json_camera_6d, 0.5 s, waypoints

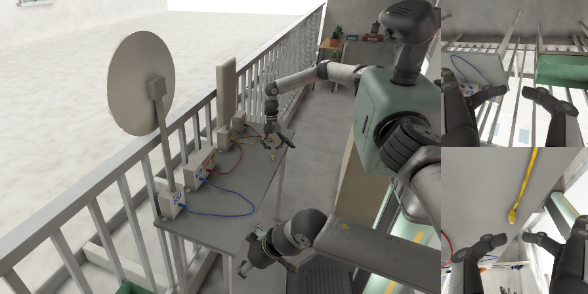R 278 13 1450, 6 100 7, 100 -6 -8, 22, tips 0 -21 129, 23 101 131, 0 19 131, -23 102 129. L 75 317 785, -32 51 79, -54 59 -60, 22, tips 0 21 129, 23 -101 131, 0 -19 131, -23 -103 129. Base. Camera 866, -3 -84 -55
{"right": {"position": [0.278, 0.013, 1.450], "rotation": [0.074, -0.079, 0.994, 0.995, -0.056, -0.078], "gripper": 0.022, "thumb": [0.000, -0.021, 0.129], "index": [0.023, 0.101, 0.131], "middle": [0.000, 0.019, 0.131], "ring": [-0.023, 0.102, 0.129]}, "left": {"position": [0.075, 0.317, 0.785], "rotation": [0.774, 0.627, -0.090, -0.543, 0.586, -0.601], "gripper": 0.022, "thumb": [0.000, 0.021, 0.129], "index": [0.023, -0.101, 0.131], "middle": [0.000, -0.019, 0.131], "ring": [-0.023, -0.103, 0.129]}, "base": [0.000, 0.000, 0.000]}

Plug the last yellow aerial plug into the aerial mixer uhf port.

{"right": {"position": [0.279, 0.060, 1.477], "rotation": [0.026, -0.085, 0.996, 0.996, -0.079, -0.033], "gripper": 0.022, "thumb": [0.000, -0.021, 0.129], "index": [0.023, 0.103, 0.128], "middle": [0.000, 0.020, 0.130], "ring": [-0.023, 0.102, 0.130]}, "left": {"position": [0.075, 0.317, 0.785], "rotation": [0.774, 0.627, -0.089, -0.544, 0.586, -0.601], "gripper": 0.022, "thumb": [0.000, 0.021, 0.129], "index": [0.023, -0.103, 0.129], "middle": [0.000, -0.019, 0.131], "ring": [-0.023, -0.102, 0.130]}, "base": [0.000, 0.000, 0.000]}
